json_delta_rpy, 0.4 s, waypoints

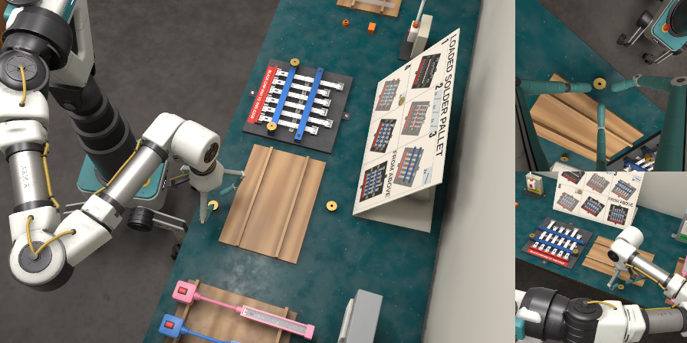R 434 -276 23, 1 0 -100, -2 100 0, 38, tips 0 -25 167, 22 13 167, -22 13 167. Base. Camera 674 -793 1253, -10 45 -89, 99 15 -4

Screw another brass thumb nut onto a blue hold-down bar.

{"arm": {"position": {"x": -2.6, "y": -5.0, "z": -42.2}, "rotation": {"roll": -0.2, "pitch": 0.1, "yaw": 3.0}, "index": {"index_x": -0.1, "index_y": -0.1, "index_z": -0.2}, "middle": {"middle_x": 0.2, "middle_y": 0.1, "middle_z": -0.2}}, "base": {"forward": 0.0, "left": 0.1, "turn_left": 0.0}}
